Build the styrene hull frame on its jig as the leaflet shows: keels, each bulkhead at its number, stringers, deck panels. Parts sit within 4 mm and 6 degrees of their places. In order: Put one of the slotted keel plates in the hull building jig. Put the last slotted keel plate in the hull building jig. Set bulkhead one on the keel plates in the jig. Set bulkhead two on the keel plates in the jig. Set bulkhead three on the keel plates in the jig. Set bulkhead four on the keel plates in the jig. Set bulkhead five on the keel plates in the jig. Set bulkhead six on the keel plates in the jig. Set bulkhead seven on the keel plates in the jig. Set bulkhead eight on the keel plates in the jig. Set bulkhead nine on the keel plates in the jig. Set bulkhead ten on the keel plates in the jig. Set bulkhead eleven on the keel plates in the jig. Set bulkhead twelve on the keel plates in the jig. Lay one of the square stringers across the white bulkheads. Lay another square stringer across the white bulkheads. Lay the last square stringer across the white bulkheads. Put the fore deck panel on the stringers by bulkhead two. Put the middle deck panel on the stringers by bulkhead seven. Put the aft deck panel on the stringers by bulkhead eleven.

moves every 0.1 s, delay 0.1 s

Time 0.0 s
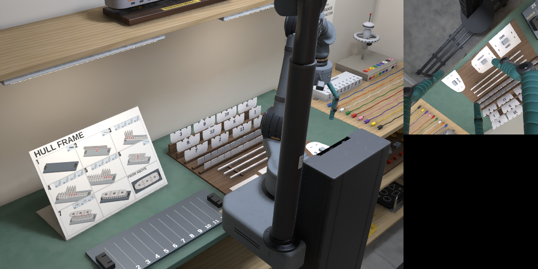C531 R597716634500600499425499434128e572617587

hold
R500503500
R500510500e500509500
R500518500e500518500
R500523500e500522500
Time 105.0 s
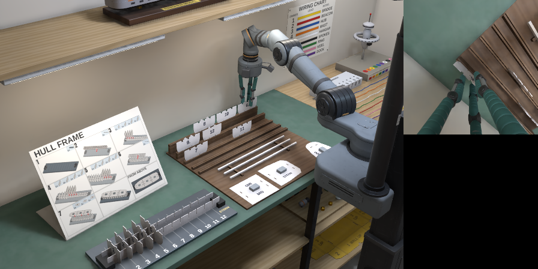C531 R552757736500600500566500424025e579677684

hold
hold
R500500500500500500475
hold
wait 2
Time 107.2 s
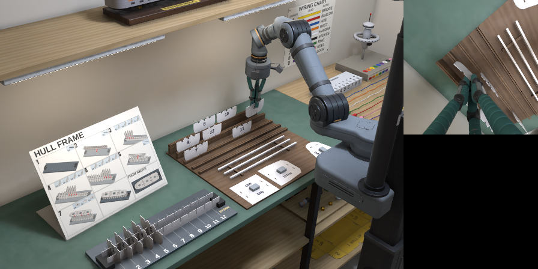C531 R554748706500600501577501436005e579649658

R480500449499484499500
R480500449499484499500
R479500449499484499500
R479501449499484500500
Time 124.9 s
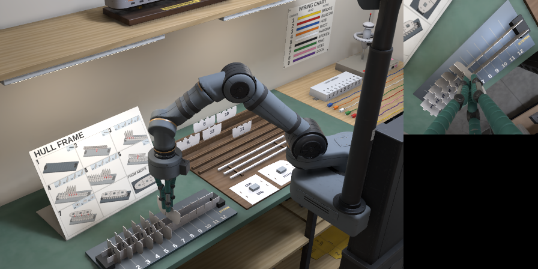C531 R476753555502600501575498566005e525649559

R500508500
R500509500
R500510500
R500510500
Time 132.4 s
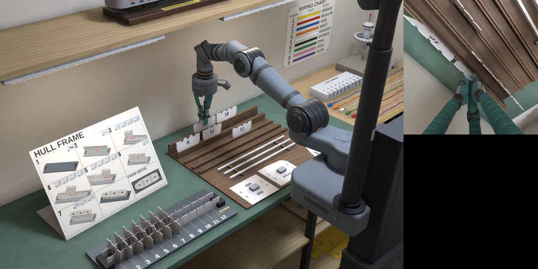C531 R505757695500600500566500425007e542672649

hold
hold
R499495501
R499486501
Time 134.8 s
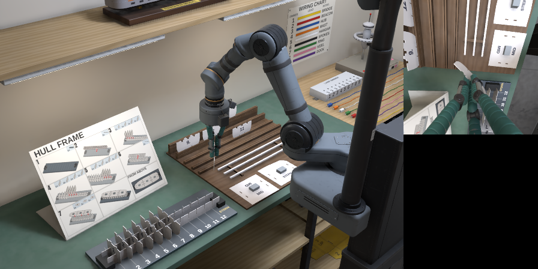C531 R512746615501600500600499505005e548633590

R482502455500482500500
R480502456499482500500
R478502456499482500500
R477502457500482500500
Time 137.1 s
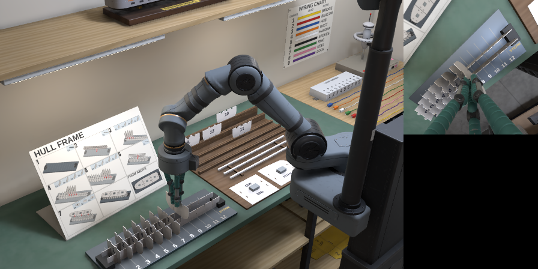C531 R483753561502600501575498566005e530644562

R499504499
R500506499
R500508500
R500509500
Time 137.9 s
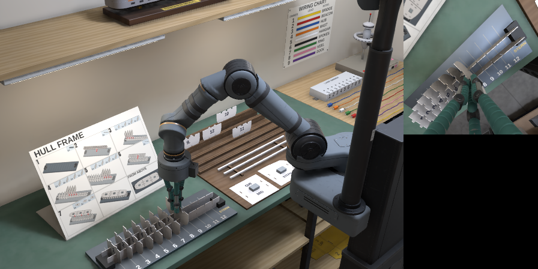C531 R483760561502600502575498566005e527647561

R500509500
R500509500
R500507500
R500505500
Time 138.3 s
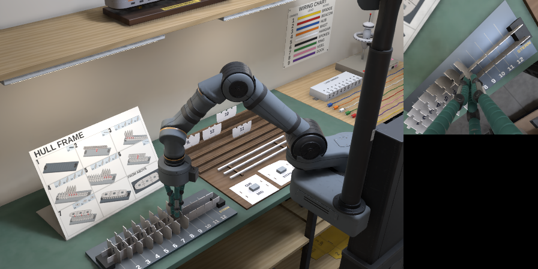C531 R483763561502600502575498566005e525649561

hold
hold
R500501500500500500512
hold
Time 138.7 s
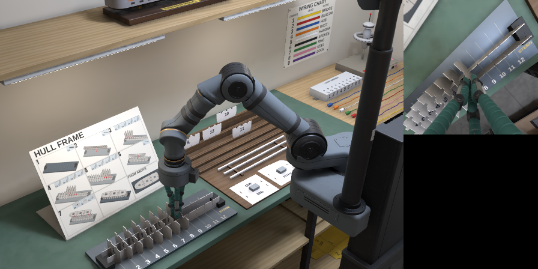C531 R483764561501600502575498566006e525649561

hold
hold
R500498500
R500490500
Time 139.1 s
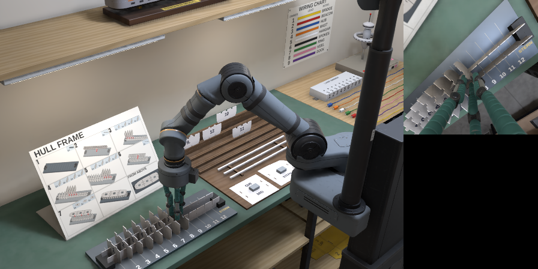C531 R483763561502600502575498566018e525649561

R500482500
R501479502e509491498
R503481505
R510486515500503499500
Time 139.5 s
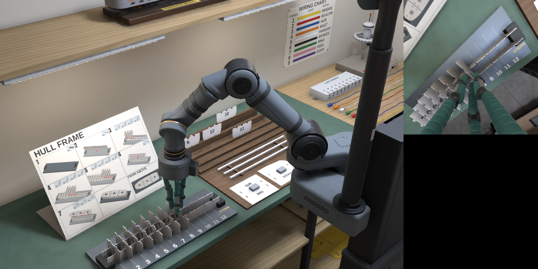C531 R483755562501600501575498566018e529645561

R517493528500506499500
R521497536500511500500
R522498537500516500500
R522498535500518500500
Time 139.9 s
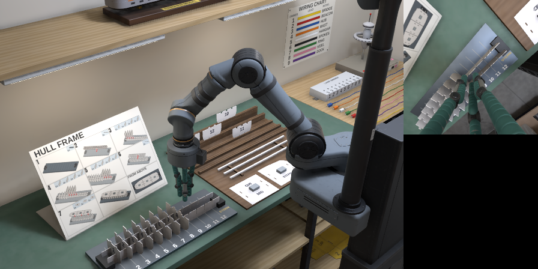C531 R493753577501600501587498550018e535640569

R521499535500518500500
R519499536500518500500
R518498536500519499500
R517499536500519499500
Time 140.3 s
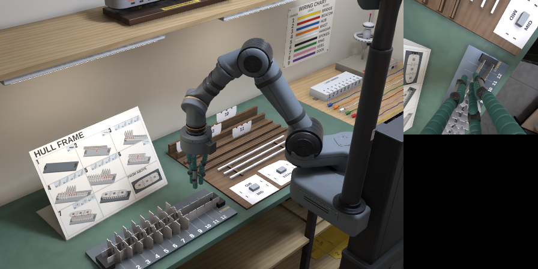C531 R501752593502600500597498524018e540636579

R515499537500518500500
R513499538500518500500
R511498539500518500500
R508498540501518500500
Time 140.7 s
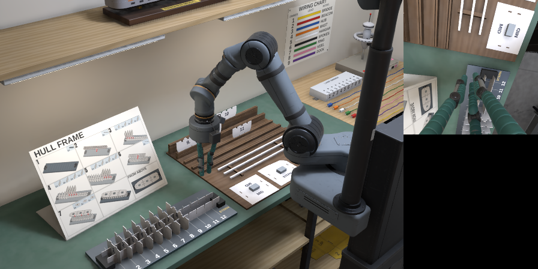C531 R506752609501600499600499497018e543636589

R505499540501518500500
R502499540500518500500e500507521
R499498541500518500500
R495498539501518500500
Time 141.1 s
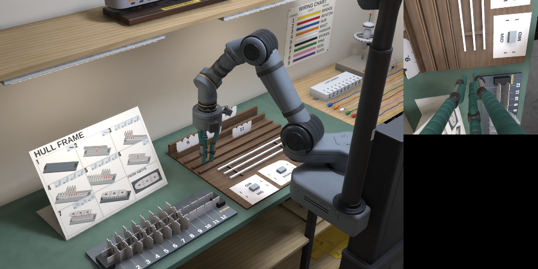C531 R507751627501600499595499469018e543638599

R492499539501518500500
R488499538500518501500
R485499538500519501500
R483498537501519501500
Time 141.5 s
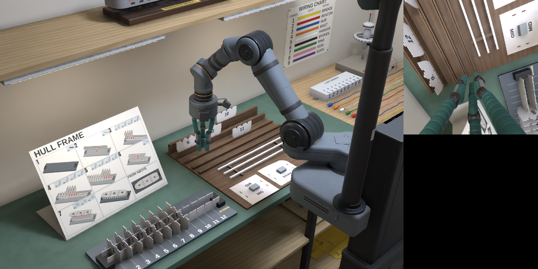C531 R501750643501600499583499444018e540644610

R482498536501518501500
R482499535501516501500
R482500535500513501500
R483501531500509501500
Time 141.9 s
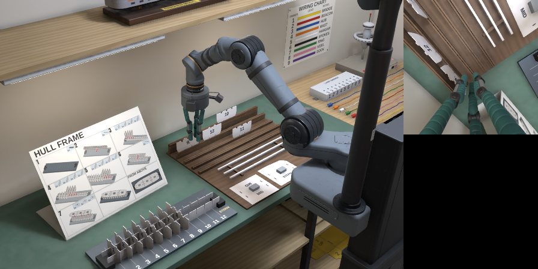C531 R494750659501600499568499427018e535653621

R486503526501505501500
R489505518
R493506512
R496504506
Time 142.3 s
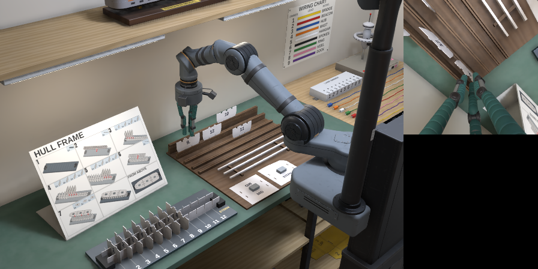C531 R490752666500600500566500425018e532661628

hold
R500500500500500500500
hold
hold
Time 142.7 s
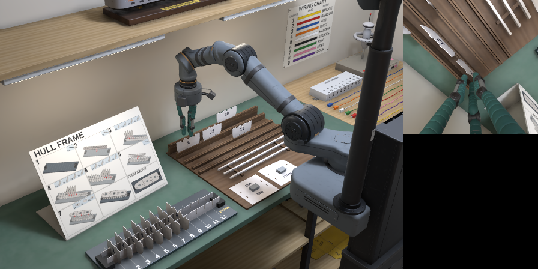C531 R490753666500600500566500425018e532661628

R500505500500500500507
R500511499
R500515499
R500516500
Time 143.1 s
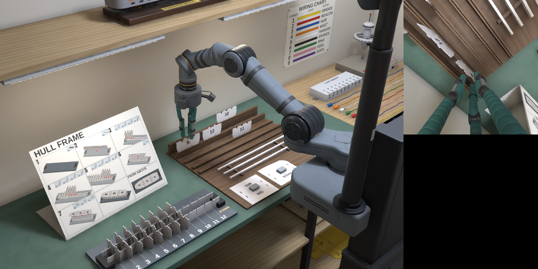C531 R490757666500600500566500425025e531663629

R501513501
R501509501
hold
hold
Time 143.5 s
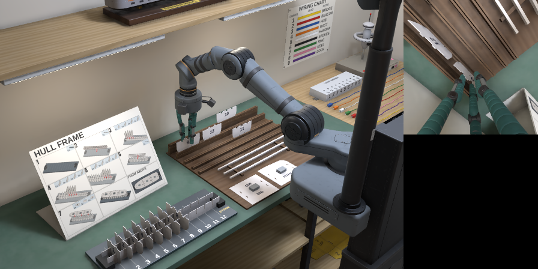C531 R490761666500600500566500425025e531665629

R499500500
hold
R500500500500500500475
hold
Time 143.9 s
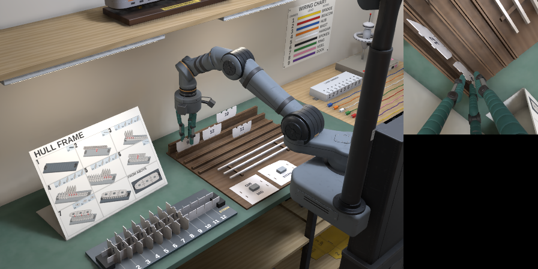C531 R490761666500600500566500425025e531665629

hold
hold
hold
hold
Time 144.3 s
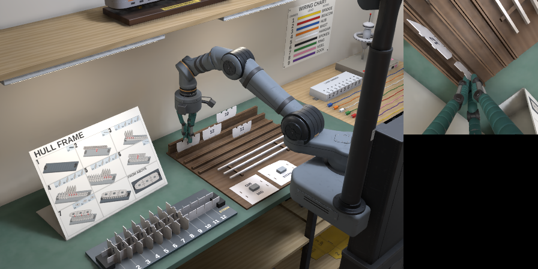C531 R490761666500600500566500425006e531665629

hold
hold
R500499500
R500492500
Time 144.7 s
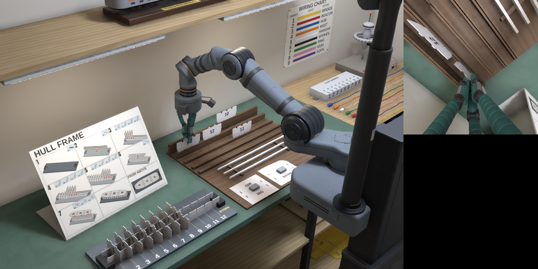C531 R490760666500600500566500425006e531665629

R501484499
R503482496
R508484491
R517490480500499500500
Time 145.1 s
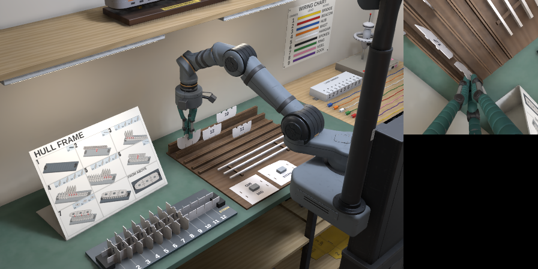C531 R491754664500600500566500425005e533659627

R525495469500496500500e514471472
R527497464500490499500e514473469
R525498463500485499500
R521499467500482498500
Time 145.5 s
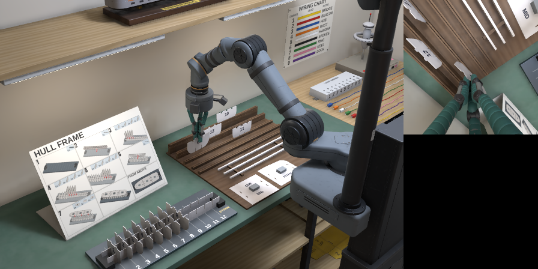C531 R502752650499600501575501434005e539647615

R519500468499481498500
R517499467499481499500
R516499466500482499500
R512499465500482499500
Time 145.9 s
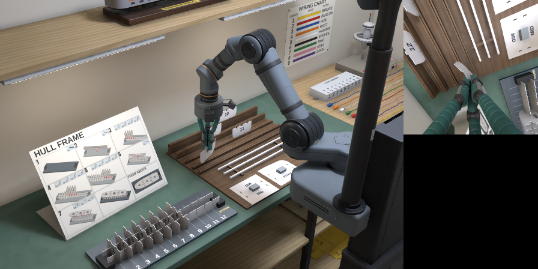C531 R510752636500600501591501458005e544639605

R508499464499482499500
R504499464499482499500
R500499463500481499500
R496499463500481499500
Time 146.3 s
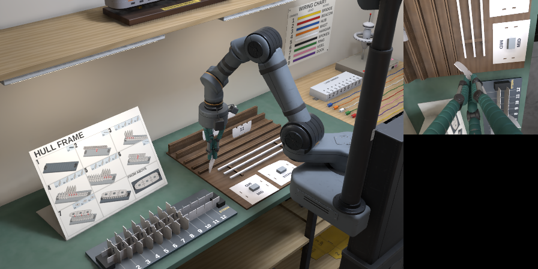C531 R512751618500600500599500489005e546635595

R494499464500482499500
R491499465499482499500
R489499465499482500500
R487499465499482500500
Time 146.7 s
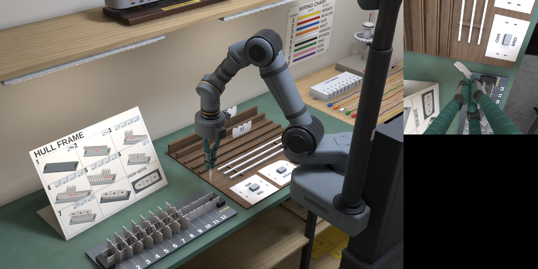C531 R508751602501600500599499516005e545634586

R486499466500482500500
R484499467500482500500e493503478
R483499467500482500500
R483498467500482500500
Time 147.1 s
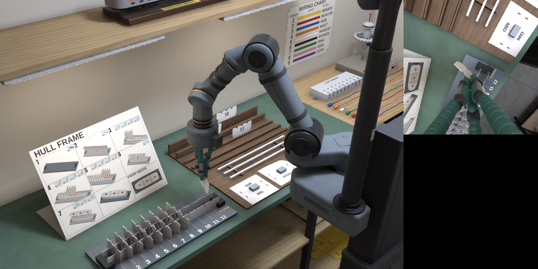C531 R502750590501600501592498539005e542635577

R483499467500481500500
R482499468499483501500
R483500468499485500500
R485501470500490500500
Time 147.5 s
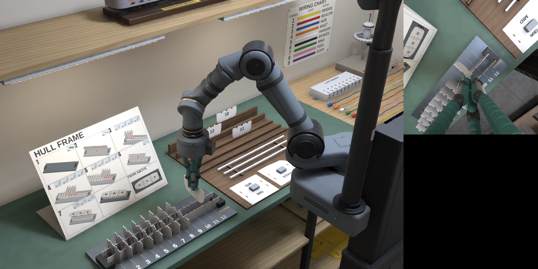C531 R494750575502600501579498562005e538637569

R487503474500494500500
R490505481
R493507488
hold
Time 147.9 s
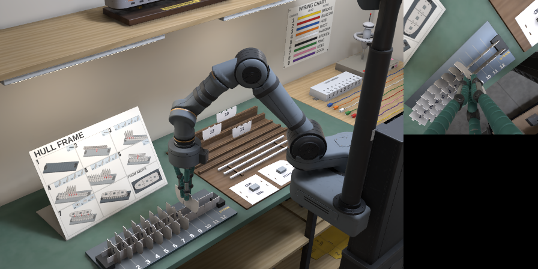C531 R489752566502600501575498566005e534640564

R499501499
hold
hold
hold
hold
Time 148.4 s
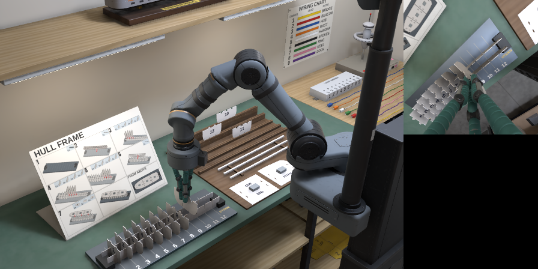C531 R489752566501600501575498566005e534640564

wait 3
R500501500
R499502500501500499500
R499504500
R499506499
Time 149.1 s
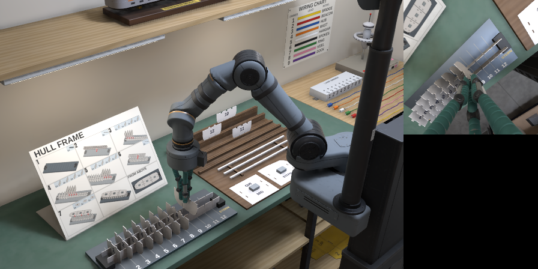C531 R489753566502600502575497566005e533641564

R500508499
R500509500
R500509500
R500510500
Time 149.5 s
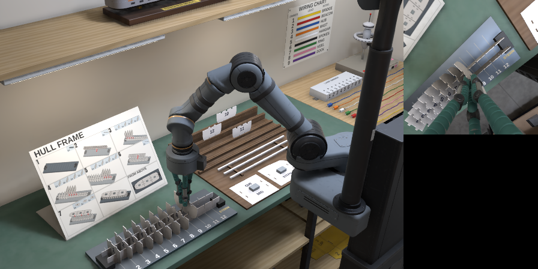C531 R489757566502600502575497566005e531643564

R500510500
R500510500
R500509500
R500509500
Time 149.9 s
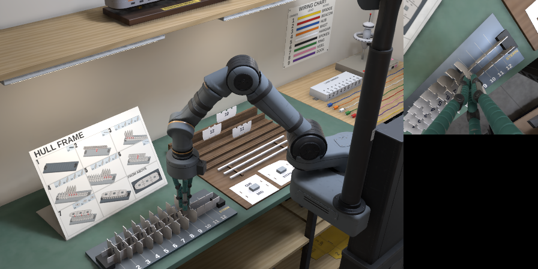C531 R489762566502600502575497566005e529645564

R500507500
R500505500
hold
R500501500
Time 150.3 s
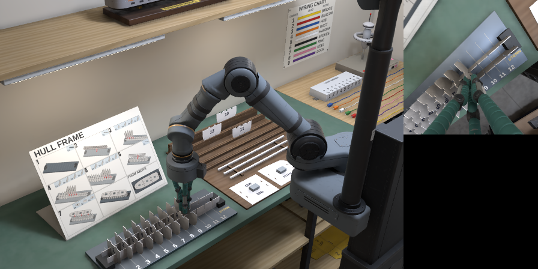C531 R489763566502600502575497566005e528646564

hold
hold
R500501500500500500512
hold
hold
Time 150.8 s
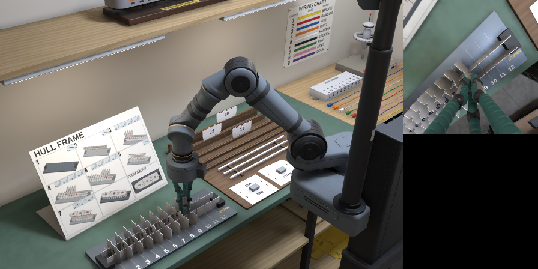C531 R489764566502600502575497566016e528646564

hold
hold
hold
R500495500
R500486500
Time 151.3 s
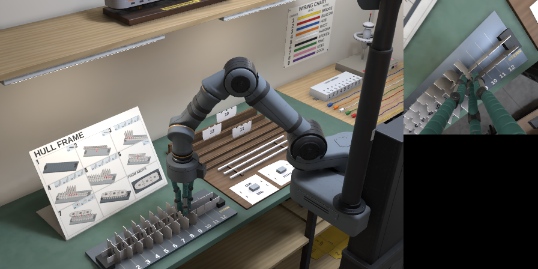C531 R489763566502600502575497566018e528646564

R501479501
R502478503
R507483513500501500500
R514490527500503500500
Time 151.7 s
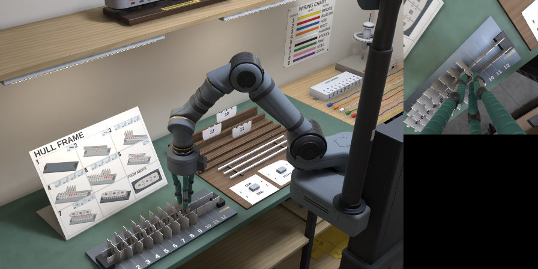C531 R490754569502600502576497565018e533641566

R521495539500507500500e514490520
R526497546499513500500e515491524
R527497548500516500500
R525497550500518499500
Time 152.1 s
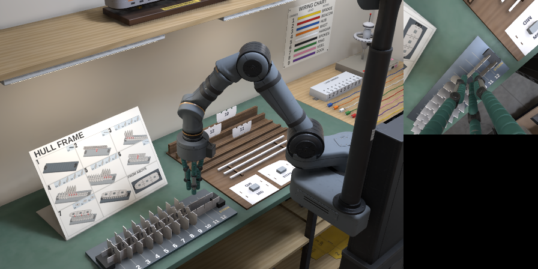C531 R501752587501600501586498552018e540636576

R524497550500519499500
R522498551500520500500
R521497551501519500500
R519497552501519500500
